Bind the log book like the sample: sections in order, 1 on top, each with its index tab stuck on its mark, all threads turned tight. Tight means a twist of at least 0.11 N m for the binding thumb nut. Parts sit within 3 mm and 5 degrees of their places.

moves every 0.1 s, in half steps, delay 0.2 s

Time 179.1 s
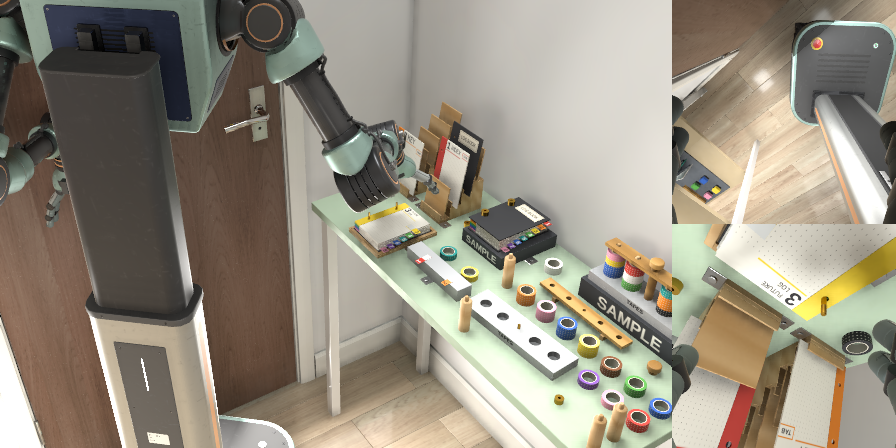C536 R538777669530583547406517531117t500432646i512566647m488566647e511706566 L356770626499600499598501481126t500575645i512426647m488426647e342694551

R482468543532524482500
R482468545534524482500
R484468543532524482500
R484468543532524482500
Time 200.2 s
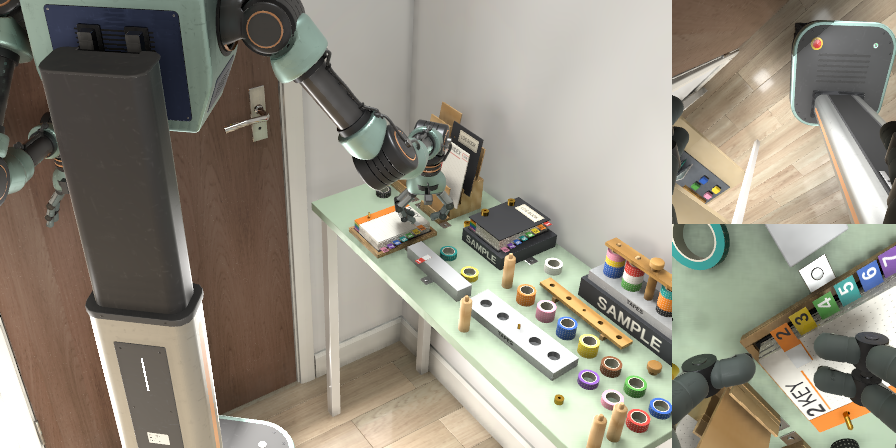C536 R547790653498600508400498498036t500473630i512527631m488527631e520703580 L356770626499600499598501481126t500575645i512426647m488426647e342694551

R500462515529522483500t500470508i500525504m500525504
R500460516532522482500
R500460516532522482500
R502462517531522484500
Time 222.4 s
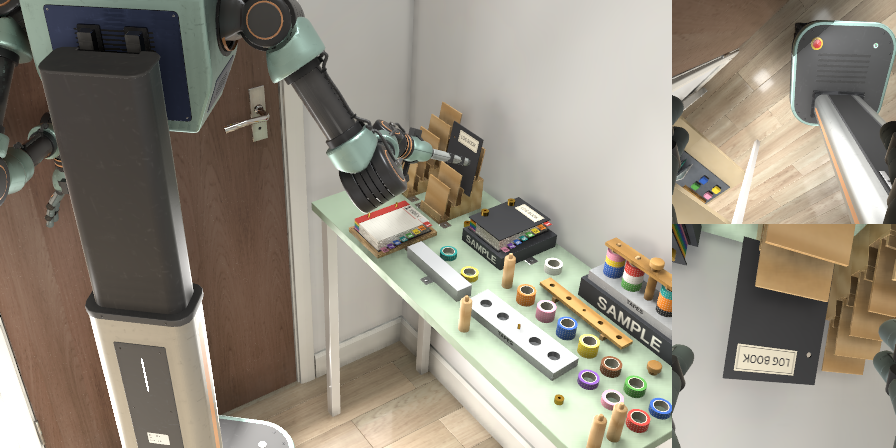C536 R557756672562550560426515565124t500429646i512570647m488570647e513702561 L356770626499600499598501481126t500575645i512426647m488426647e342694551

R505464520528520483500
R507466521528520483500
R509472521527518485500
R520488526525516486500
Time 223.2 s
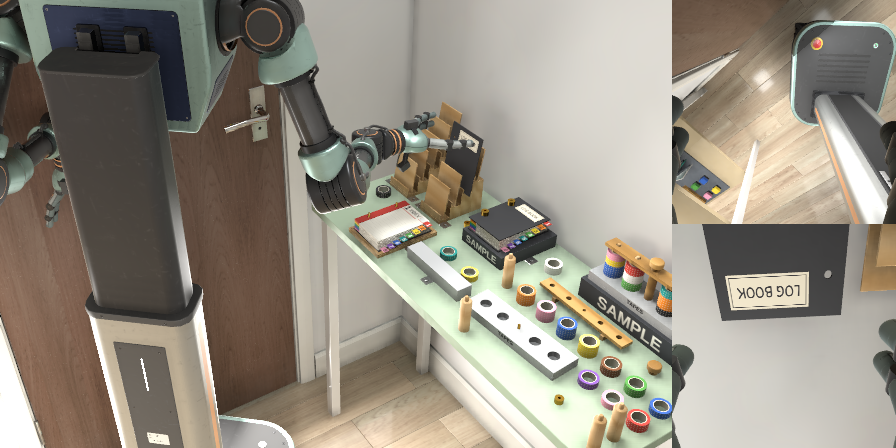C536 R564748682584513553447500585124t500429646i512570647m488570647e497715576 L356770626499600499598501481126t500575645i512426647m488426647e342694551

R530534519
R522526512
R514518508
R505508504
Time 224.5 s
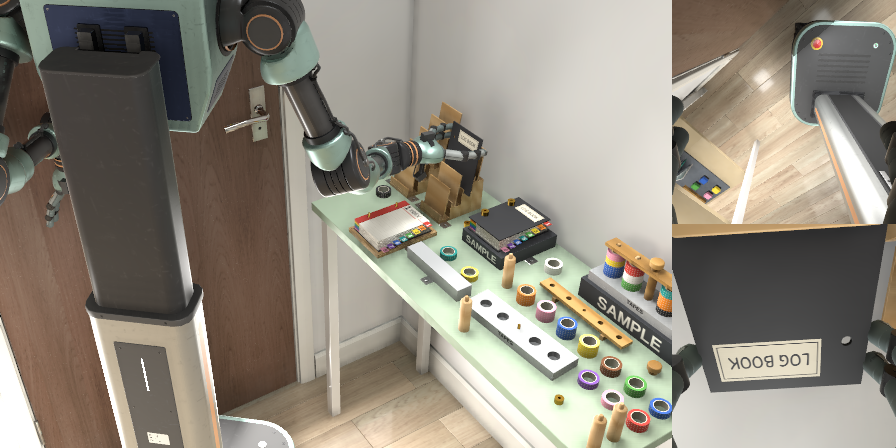C536 R573758687584512553447499585108t500437645i512561646m488561647e499715590 L356770626499600499598501481126t500575645i512426647m488426647e342694551

Rt500512502i500491502m500491502
Rt500512501i500489501m500489501
Rt500512501
R498494499t500512501
R500476500t500513501
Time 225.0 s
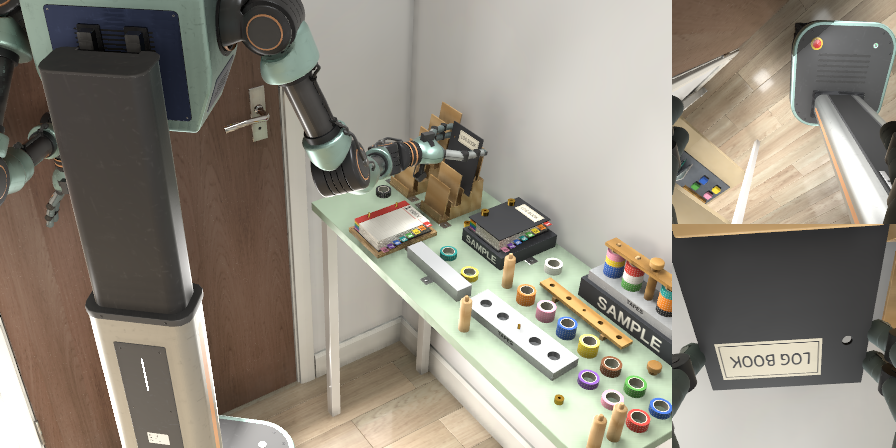C536 R573758687584512552447499585106t500438647i512562648m488562648e499715590 L356770626499600499598501481126t500575645i512426647m488426647e342694551

R502454501
R506428502
R508408502499502502500
R499420496492502512500
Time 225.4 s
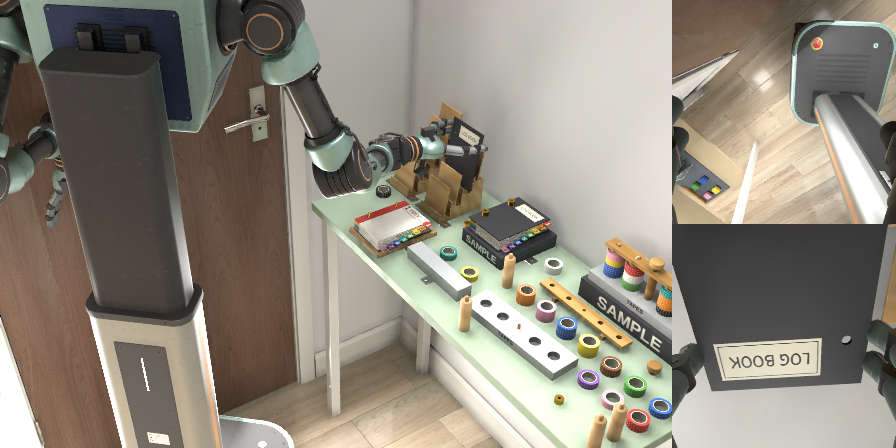C536 R574753687584512552447499585106t500438646i512561647m488561647e500714588 L356770627499600499598501481126t500575645i512426647m488426647e342694551

R486440490485500525500
R473460484479500532500
R466472480477500539500
R461500477474500543500
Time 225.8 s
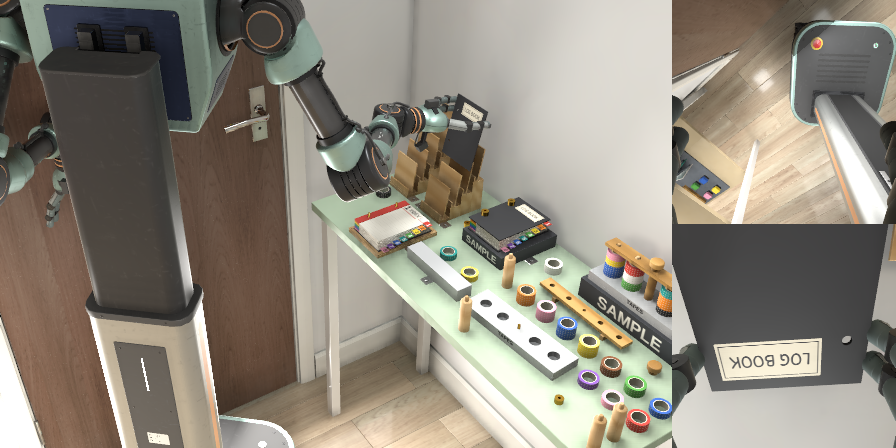C536 R574738687583522551448499585106t500438646i512561647m488561647e509710581 L356770626499600499598501481126t500575645i512426647m488426647e342694551

R457530474474498543500
R454552471474500543500
R453562468474500543500
R453568468475500545500
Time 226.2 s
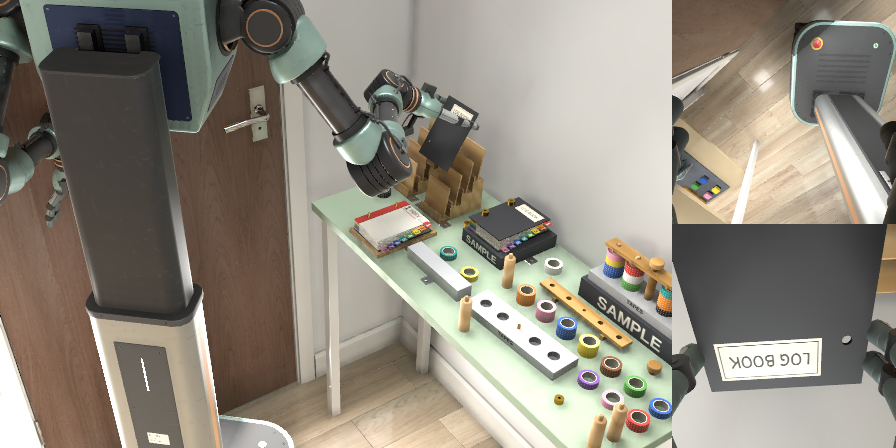C536 R565738682571554544447499585106t500438646i512561647m488561647e517704577 L356770626499600499598501481126t500575645i512426647m488426647e342694551

R455570469475500545500
R453572468473500545500
R455570469474500543500
R455570469474500543500
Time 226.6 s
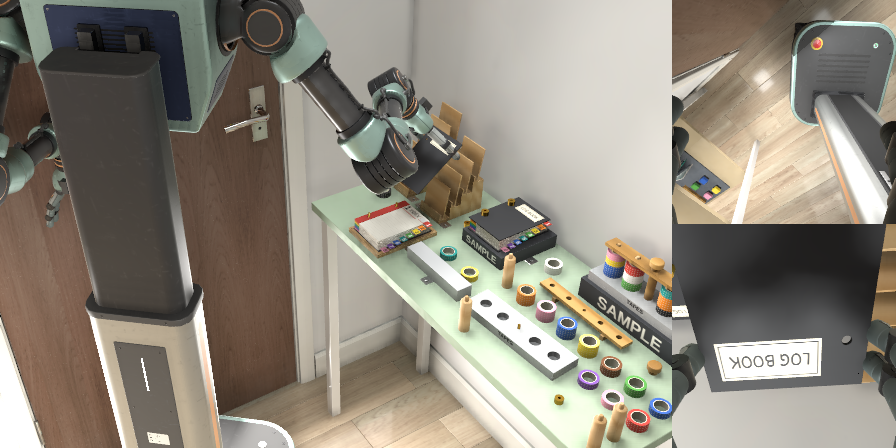C536 R555753675550581532448499585106t500438646i512561647m488561647e519703577 L356770626499600499598501481126t500575645i512426647m488426647e342694551

R453572468473500545500
R455574469476500541500
R461574475480500536500
R472570482484500527500
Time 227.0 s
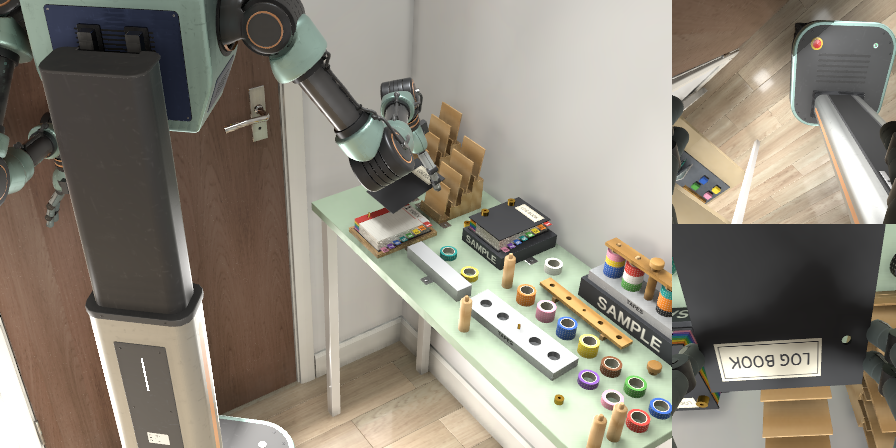C536 R545769668521597514448499585106t500438646i512561647m488561647e518705582 L356770626499600499598501481126t500575645i512426647m488426647e342694551

R484558489
R495538496497500503500
R498514499
hold
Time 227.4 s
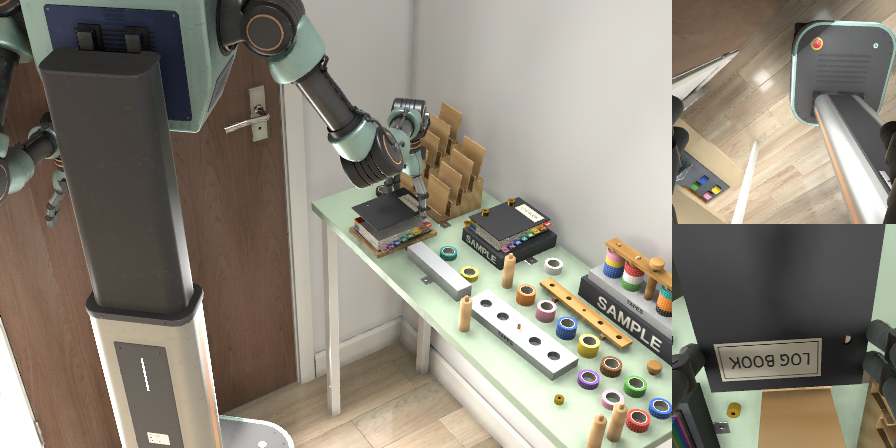C536 R539785664502600503448498586106t500438646i512561647m488561647e513708588 L356770626499600499598501481126t500575645i512426647m488426647e342694551

hold
hold
R505502504499502502500
R511508507499502504500
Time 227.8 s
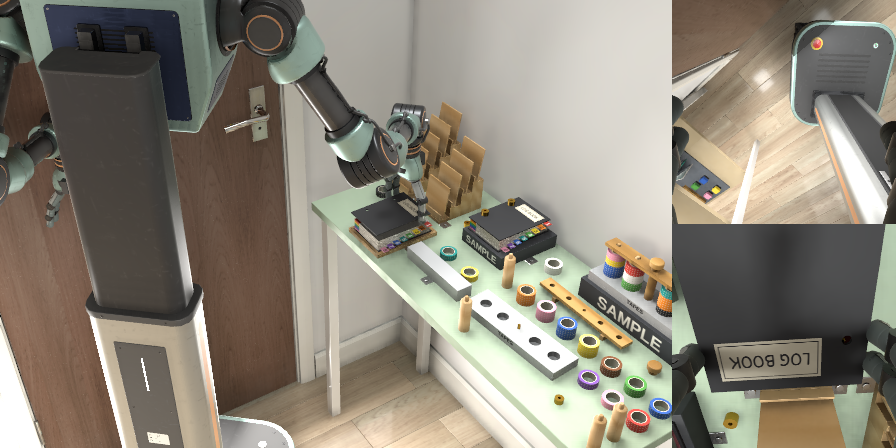C536 R538787664502600503448499586106t500438646i512561647m488561647e512709589 L356770626499600499598501481126t500575645i512426647m488426647e342694551

R506512508
R501516502
R498514499503500497500
R498508499504500493500
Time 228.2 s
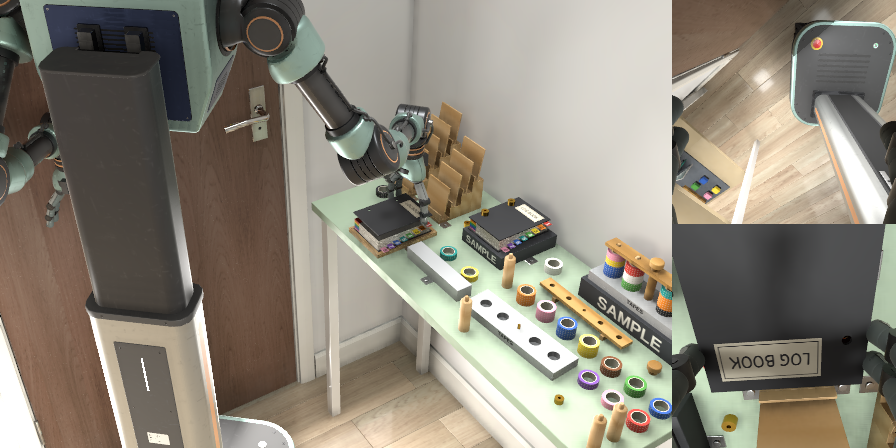C536 R540788665500600502449498586106t500438646i512561647m488561647e512709592 L356770626499600499598501481126t500575645i512426647m488426647e342694551

hold
hold
hold
hold
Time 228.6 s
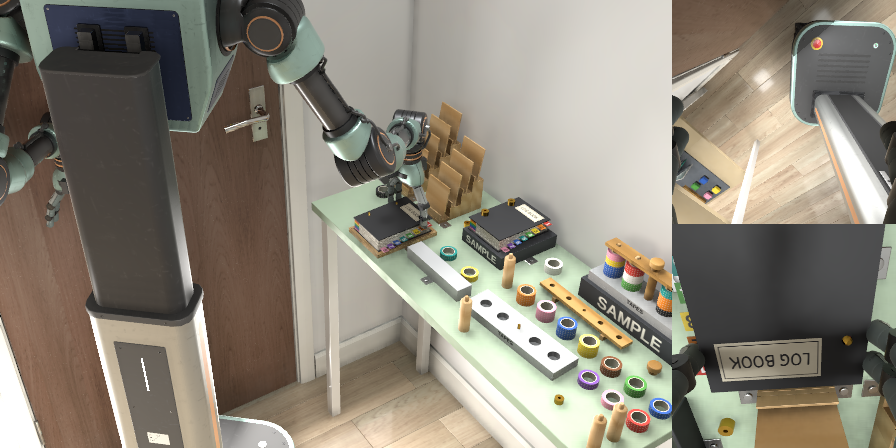C536 R540791665503600504449498586106t500438646i512561647m488561647e511709592 L356770626499600499598501481126t500575645i512426647m488426647e342694551

Rt500506501i500495501m500495501
Rt500499500i500500501m500500501
R499498498t500499500i500502500m500502500
Rt500497500i500503500m500503500
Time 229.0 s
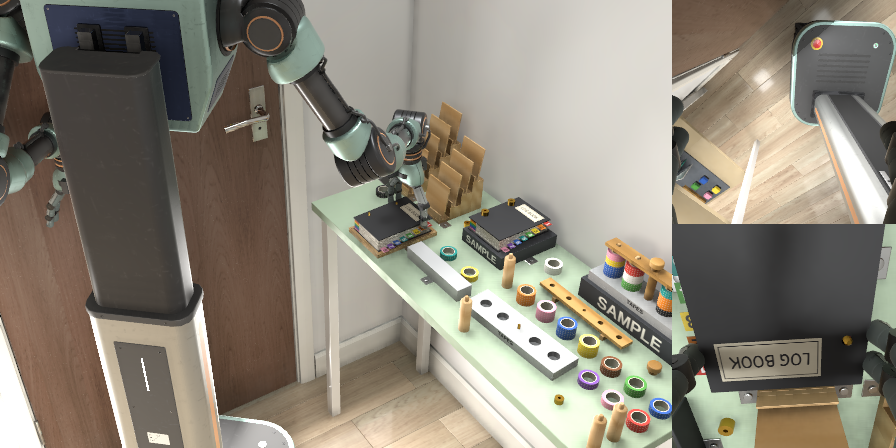C536 R540791665503600504449498586107t500438646i512561647m488562647e511709592 L356770626499600499598501481126t500575645i512426647m488426647e342694551

Rt500497500i500504500m500503500
Rt500496500m500504500
Rt500496500m500502500
Rm500501500
R498492499i500501499m500501499
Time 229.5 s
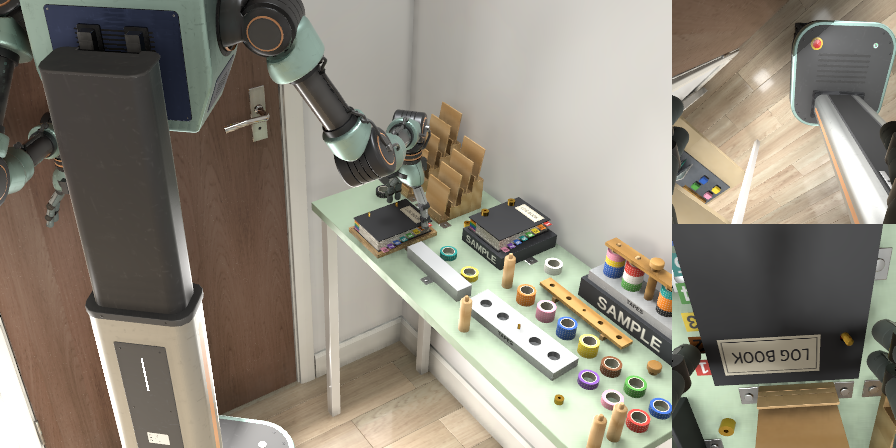C536 R540791665503600504449498586117t500432646i512567647m488567647e511709591 L356770626499600499598501481126t500575645i512426647m488426647e342694551

R498478499
R498470499
R501468498
R499476498
R498486499
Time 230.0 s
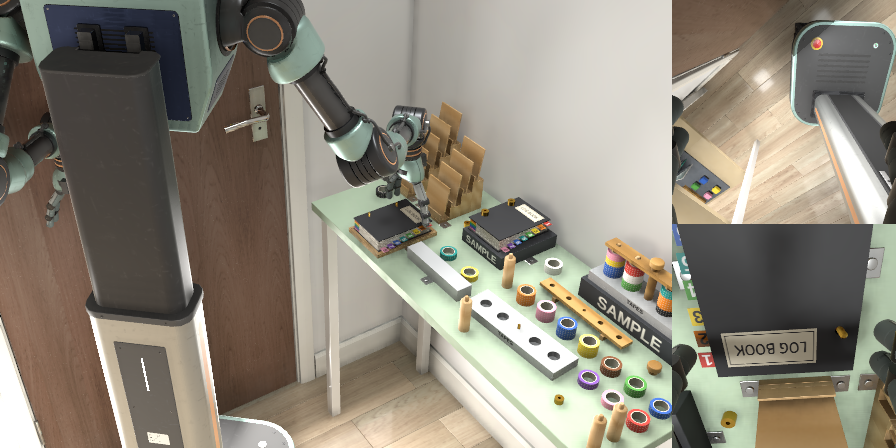C536 R540788665503600504449498586119t500431646i512567647m488567647e512709590 L356770626499600499598501481126t500575645i512426647m488426647e342694551

hold
hold
hold
Ri500501500
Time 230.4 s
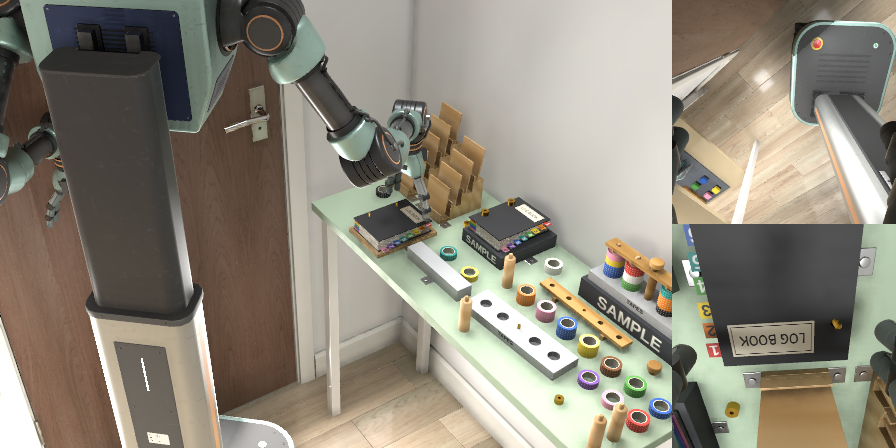C536 R540784665503600504449498586120t500431646i512568647m488568646e513708589 L356770626499600499598501481126t500575645i512426647m488426647e342694551

Rt500498500i500502500m500502500
Rt500496500i500504500m500504500
Rt500495500i500505500m500505500
Ri500504500m500504500
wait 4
R514492485500492500500t500508499i500491500m500491500
R532486467500482500500t500512499i500487500m500487500
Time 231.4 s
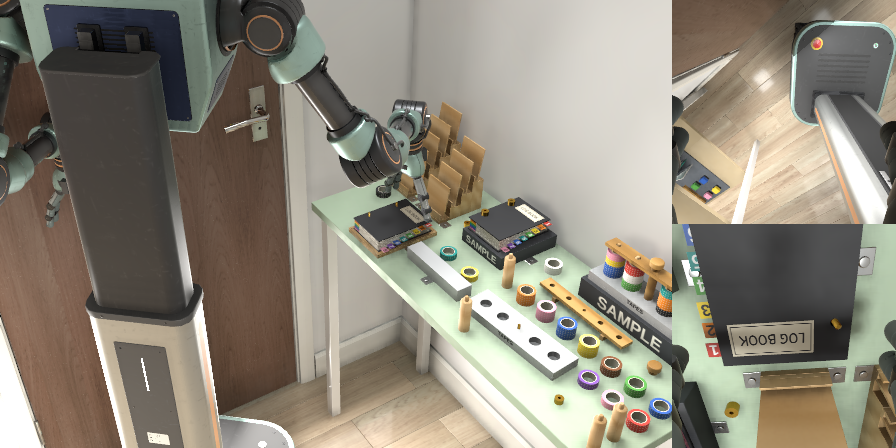C536 R540784665503600504449498586126t500425646i512574646m488574646e513708589 L356770626499600499598501481126t500575645i512426647m488426647e342694551

R555478442498468499500t500511499i500488500m500488500
R567472427498460501500t500509500i500489500m500489500
R575466421498456501500t500507500i500488500m500488500
R578466420496454501500t500506500i500488500m500488500
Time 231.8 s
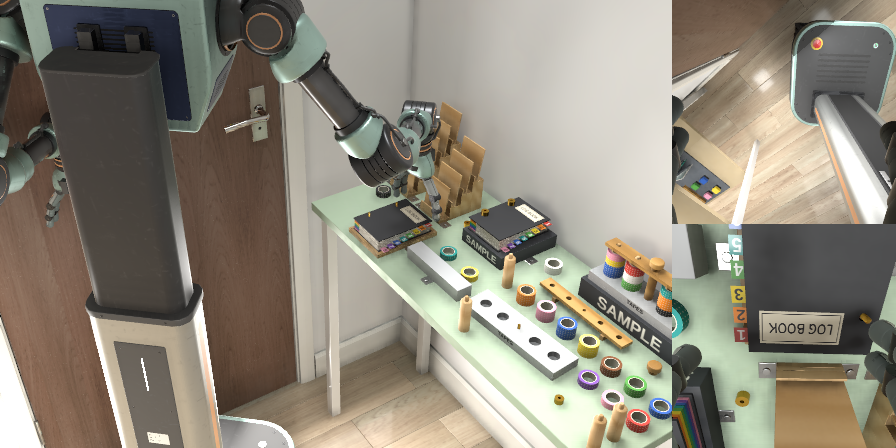C536 R544783660503600504441498581112t500434646i512564647m488564647e520703583 L356770627499600499598501481126t500575645i512426647m488426647e342694551

R577466422496452501500t500506500i500489500m500488500
R572468424496456501500t500507500i500488500m500488500
R556474440498466501500t500508500i500488500m500488500
R538482460498476501500t500508500i500488500m500488500
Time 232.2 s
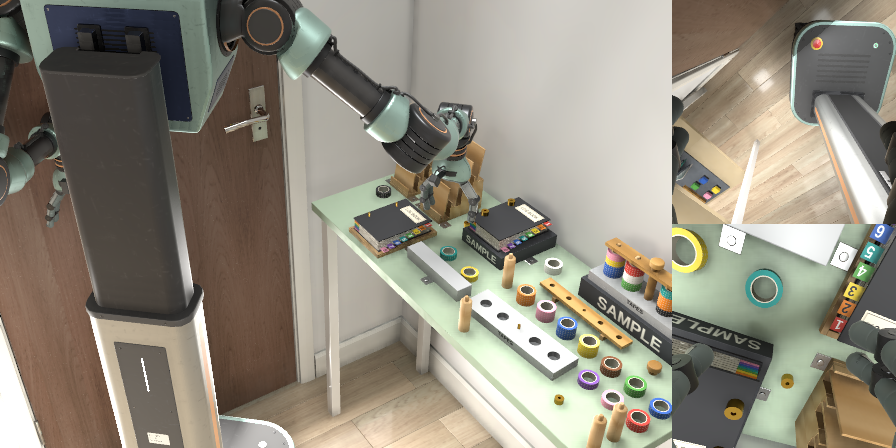C536 R563775641501600502416500554089t500444646i512550647m488549647e534687573 L356770626499600499598501481126t500575645i512426647m488426647e342694551

R518490480498486499500t500509500i500488500m500488500
R504494493t500509500i500488500m500488500
R498498499t500509500i500488500m500488500
Rt500510500i500489500m500490500
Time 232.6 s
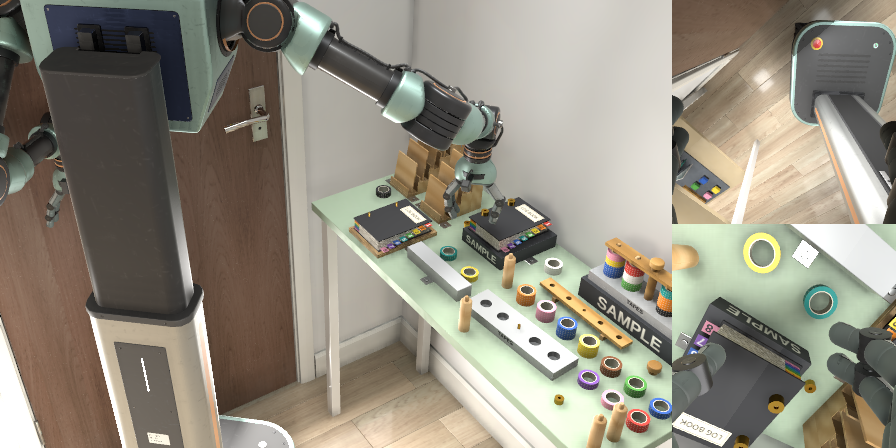C536 R572772632500600500407500537069t500451646i512538647m488537647e540675570 L356770626499600499598501481126t500575645i512426647m488426647e341694551

Rt500512500i500495500m500495500
Rt500512500i500496500m500496500
Rt500512500
Rt500502499i500496499m500497499 B496497496
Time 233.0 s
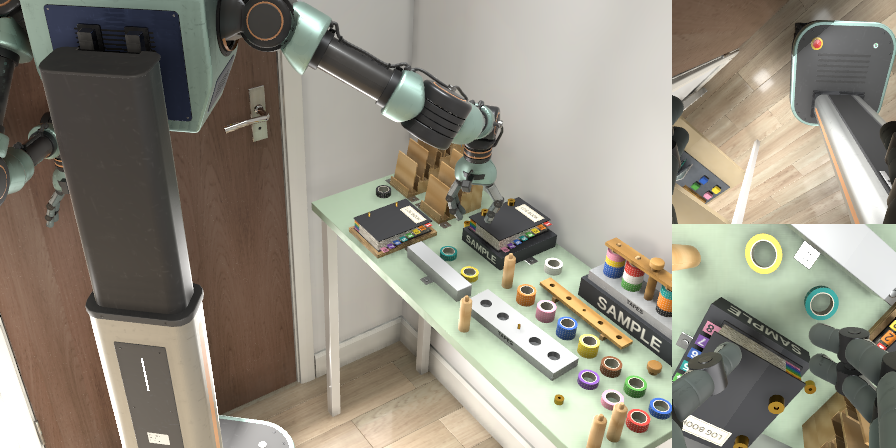C536 R572772632500600500407500536043t500464646i512524647m488524647e540675570 L356770626499600499598501481126t500575645i512426647m488426647e341694551

Rt500502500i500499500m500499500 B488489488
Rt500502500i500498500m500499500 B477480477
Rt500508499i500496499m500496499 B467473468
Rt500501500i500501500m500501500 B458467460
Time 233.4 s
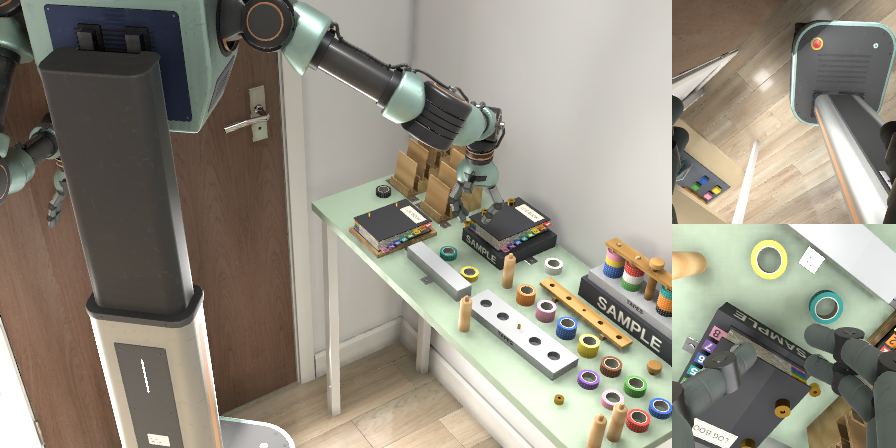C536 R573772629501600500407501538032t500472645i512521646m488522646e541675565 L357771626499600499598501479126t500575645i512426647m488426647e342694550

Rt500502500m500501500 B453463455
B450460451
B450460451
B452462453
